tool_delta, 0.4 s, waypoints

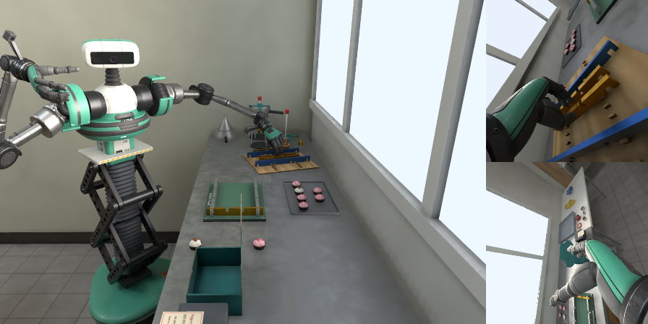R -502 134 1064, 100 4 8, 5 40 -92, 96, tips 15 -12 123, 21 106 124, 4 106 125, -13 107 122, -28 104 102. L 183 611 1812, 42 89 -15, -25 28 93, 17, tips 15 -31 125, 24 -63 125, 7 -63 126, -10 -40 66, -21 -39 60. Base. Camera 660, 0 35 94, 100 0 0

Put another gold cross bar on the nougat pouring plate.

R498501500500500500500 L501498500499499500501t500500500i499499500m500500499r500500500l500500500 B500500500
